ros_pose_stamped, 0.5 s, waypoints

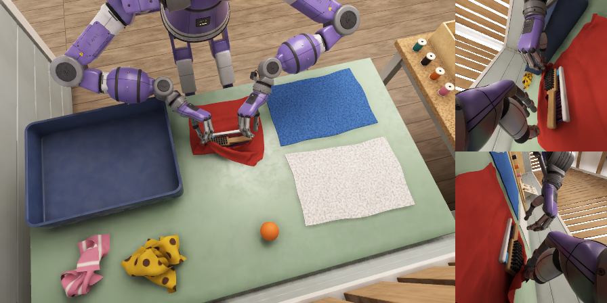R 439 -93 57, 74 0 -67, 30 90 33, 0, tips 15 40 125, 21 50 126, 7 49 125, -13 47 122. L 454 69 66, 60 0 -80, -38 88 -28, 26, tips 13 -26 124, 23 -67 127, 3 -67 126, -13 -65 122. Base. Camera 883 -133 1040, -36 10 -93, 25 97 1
right_pose: {position: {x: 0.4393, y: -0.0929, z: 0.0575}, orientation: {x: 0.207, y: 0.889, z: 0.090, w: 0.398}}
right_gripper: {position: 0.0000}
right_thumb: {thumb_x: 0.0152, thumb_y: 0.0396, thumb_z: 0.1248}
right_index: {index_x: 0.0211, index_y: 0.0504, index_z: 0.1257}
right_middle: {middle_x: 0.0065, middle_y: 0.0494, middle_z: 0.1250}
right_ring: {ring_x: -0.0126, ring_y: 0.0469, ring_z: 0.1220}
left_pose: {position: {x: 0.4536, y: 0.0692, z: 0.0664}, orientation: {x: -0.230, y: 0.920, z: -0.074, w: 0.308}}
left_gripper: {position: 0.0256}
left_thumb: {thumb_x: 0.0131, thumb_y: -0.0261, thumb_z: 0.1235}
left_index: {index_x: 0.0233, index_y: -0.0668, index_z: 0.1272}
left_middle: {middle_x: 0.0031, middle_y: -0.0665, middle_z: 0.1264}
left_ring: {ring_x: -0.0129, ring_y: -0.0648, ring_z: 0.1217}
base: {forward: 0.0000, left: 0.0000, turn_left: 0.000}

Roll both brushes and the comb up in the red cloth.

right_pose: {position: {x: 0.4391, y: -0.0927, z: 0.0573}, orientation: {x: 0.207, y: 0.889, z: 0.091, w: 0.398}}
right_thumb: {thumb_x: 0.0199, thumb_y: 0.0761, thumb_z: 0.1055}
right_index: {index_x: 0.0187, index_y: 0.0276, index_z: 0.1147}
right_middle: {middle_x: 0.0052, middle_y: 0.0398, middle_z: 0.1201}
right_ring: {ring_x: -0.0126, ring_y: 0.0473, ring_z: 0.1220}
left_pose: {position: {x: 0.4782, y: 0.0687, z: 0.0737}, orientation: {x: -0.348, y: 0.916, z: -0.072, w: 0.183}}
left_gripper: {position: 0.0345}
left_thumb: {thumb_x: 0.0141, thumb_y: -0.0218, thumb_z: 0.1236}
left_index: {index_x: 0.0217, index_y: -0.0716, index_z: 0.1253}
left_middle: {middle_x: 0.0035, middle_y: -0.0704, middle_z: 0.1262}
left_ring: {ring_x: -0.0129, ring_y: -0.0713, ring_z: 0.1217}
base: {forward: -0.0002, left: 0.0000, turn_left: 0.000}
